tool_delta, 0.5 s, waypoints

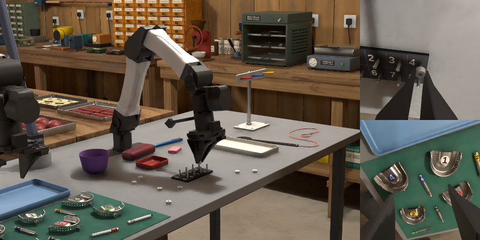R -408 430 1317, 5 100 -2, 72 -2 70, 75. L 46 516 1724, 12 98 -13, 71 1 70, 13. Camera 549, 0 22 97, 100 2 0

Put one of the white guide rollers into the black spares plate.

L502500512500498500490
